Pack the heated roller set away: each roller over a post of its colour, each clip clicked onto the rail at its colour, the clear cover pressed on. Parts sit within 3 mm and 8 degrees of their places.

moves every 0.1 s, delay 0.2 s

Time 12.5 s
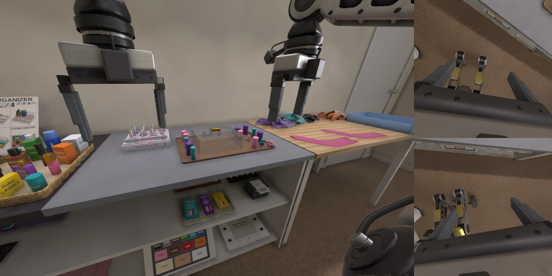C523 R549522336500600500582500557110e591488282 L464523313500600500583500556110e437486248 E465522

hold
R500498500 L500498500
R500493500e500493500 L500493500e500493500
R500487500e500486500 L500487500e500486500
R500482500e500481500 L500482500e500481500
R500477500e499479500 L500477500e501480500
R500473500e498478500 L500473500e502479501
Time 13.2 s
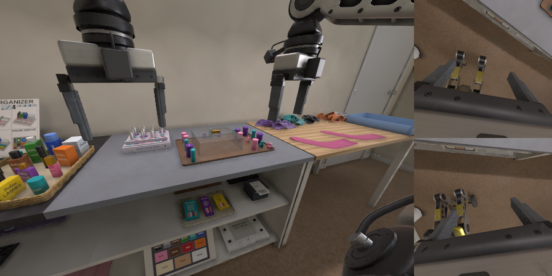C523 R549522336500600500582500557110e591489282 L464523313500600500583500556110e437487248 E465522

R500476500e499479500 L500476500e501479500
R500480500e500480500 L500480500e500479500
R500481500e500480500 L500481500e500480500
R500480500e500480500 L500480500e500480500
R500481500e500480500 L500481500e499480500
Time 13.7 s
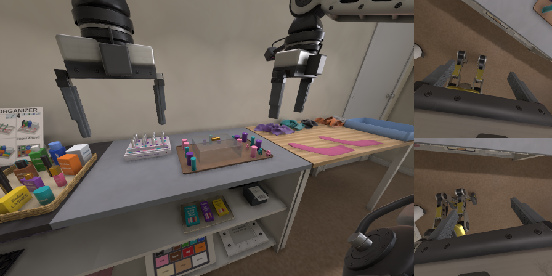C523 R549520336500600500582500557110e591488282 L464522312500600500583500556110e438487248 E465522

R500481500e501480500 L500481500e499480500
R500479500e500480500 L500479500e500480500
R500480500e500480500 L500480500e500480500
R500481500e500480500 L500481500e500480500
R500481500e500480500 L500481500e500480500
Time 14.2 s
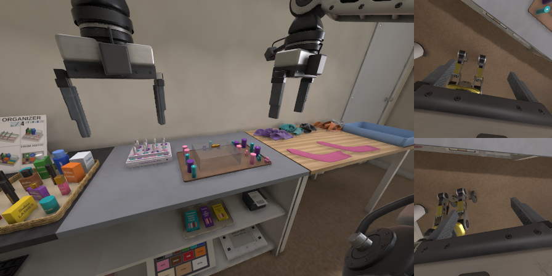C523 R549520336500600500582500557110e591488282 L464521312500600500583500556110e437487248 E465522

R500481500e500480500 L500480500e500480500
R500483500e501481500 L500482500e499480500
R500487500e503483500 L500488500e497481500
R500494500 L500494500e498489500
hold
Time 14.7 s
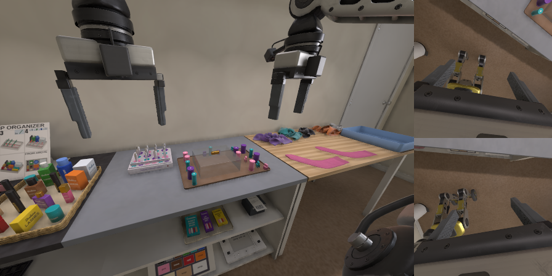C523 R549521336500600500582500557110e591488281 L464522312500600500583500556110e437487248 E465522

hold
hold
hold
R500499500 L500500500
B501500498
B502500493
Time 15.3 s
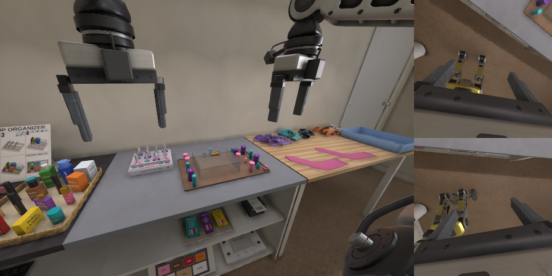C523 R549522336500600500582500557110e591488282 L464523312500600500583500556110e437486248 E465522

B505500486
B507500478
L500500501 B509500472
R501500500 B511500466
B514499459
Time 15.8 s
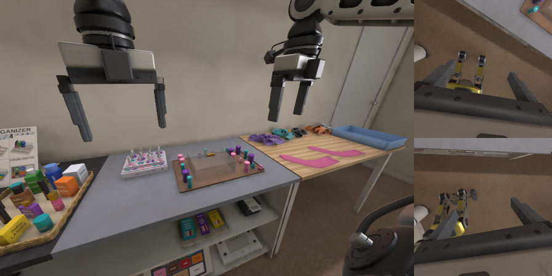C523 R549522336500600500582500557110e591488282 L464523312500600500583500556110e437486247 E465522

B516499453
L501500501 B518499448
B519499443
B520499438
R501500500 B522499433
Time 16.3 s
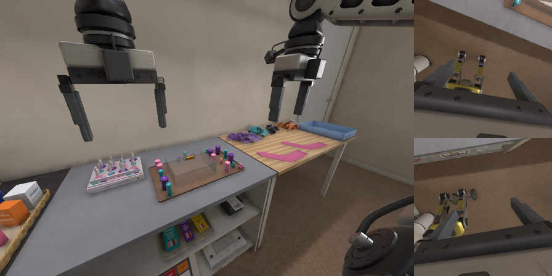C523 R550522336500600500582500557110e591488283 L464523313500600500583500556110e437486246 E465522

B524498429
B525498426
B525498423
L501500500 B526498420
B527498418
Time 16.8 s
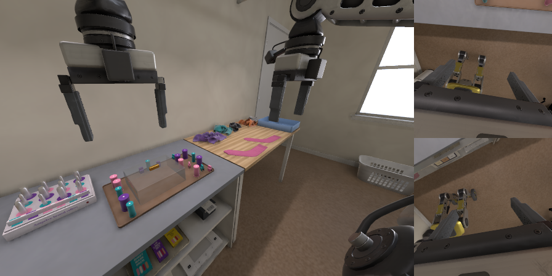C523 R550522336500600500582500557110e591488283 L464523313500600500583500556110e437486245 E465522

B527498417
R500500500 B528498417
B528498416
B528498416
B527498417
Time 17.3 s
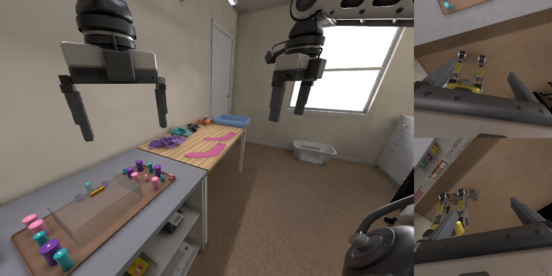C523 R550522336500600500582500557110e591488283 L464523313500600500583500556110e437487245 E465522

B527498419
B526498421
B525498423
B524498426
B523499430
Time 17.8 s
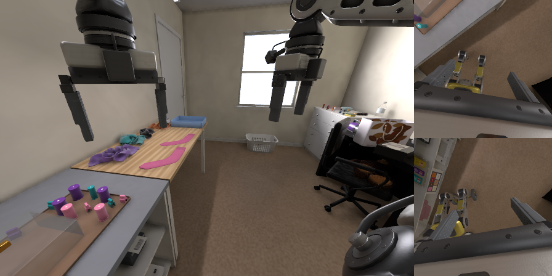C523 R550522336500600500582500557110e591488283 L464523313500600500583500556110e437487245 E465522

B522499434
B521499438
B519499443
L500500500 B517499449
B515499454
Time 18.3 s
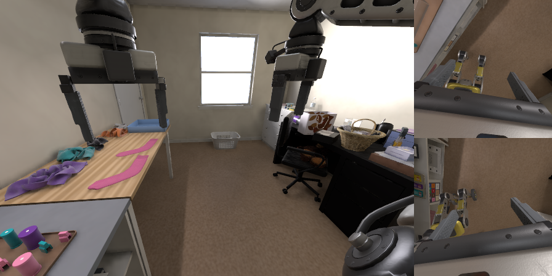C523 R550522336500600500582500557110e591488282 L464523313500600500583500556110e437487246 E465522

R499500500 B513500460
B511500466
L499500499 B509500473
B507500480
B505500486
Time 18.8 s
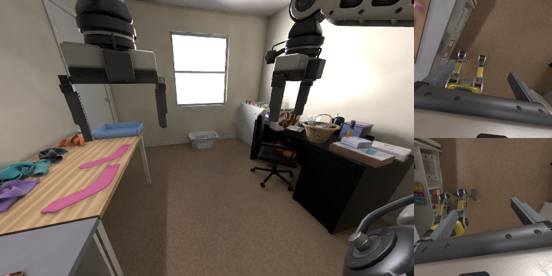C523 R549522336500600500582500557110e591488282 L464523313500600500583500556110e437487247 E465522

R499499500 L499499500 B502500493
hold
hold
hold
hold
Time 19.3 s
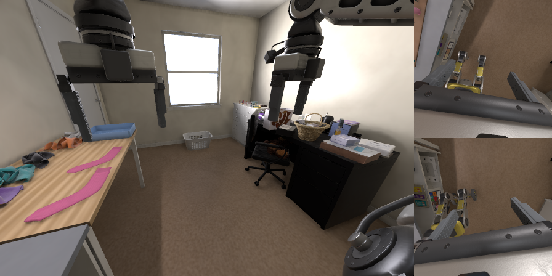C523 R549522336500600500582500557110e591488282 L464523313500600500583500556110e437486248 E465522

E502500
E514502
E536505
E564508
E593512
E619515
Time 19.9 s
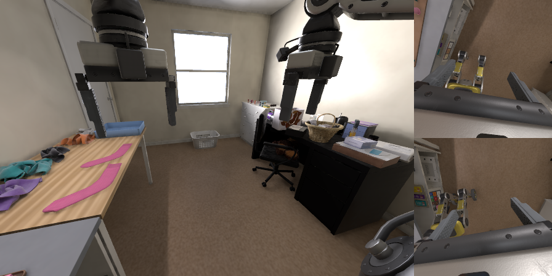C523 R558522332500600500587500549110e596487273 L471523315500600500587500549110e439486253 E470523

E641518
E656520
E666521
E668521
E663520
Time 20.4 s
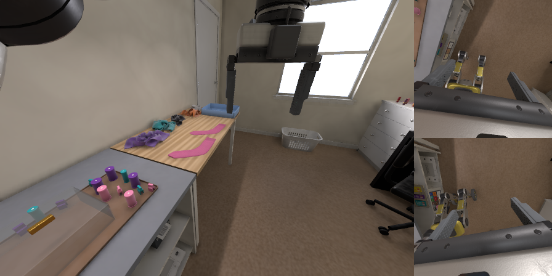C528 R611520269500600500598500482110e602486200 L533521313500600500598500481110e469484286 E510528

E651519
E634517
E611514
E583510
E551506
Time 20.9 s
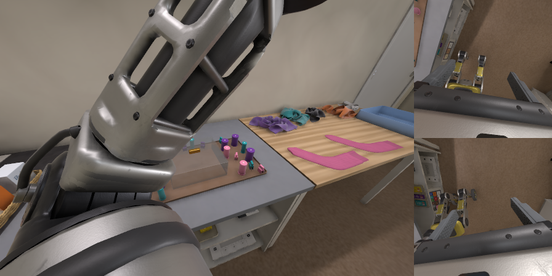C534 R607518180500600500558500418110e553484137 L582519265500600500557500418110e517482291 E554533

hold
hold
hold
hold
hold
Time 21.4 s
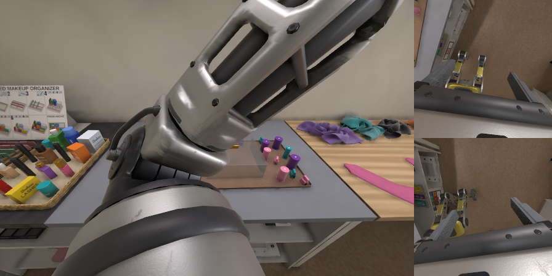C536 R587517150500600500531500405110e523483125 L589518239500600500531500405110e535482283 E571536

hold
L496509506500499500460
L492520513500498499500
L487529520500498498517
L483535525501497498500e486495536
L481539529501496498500e484496536
L480540530501496498460e484499536
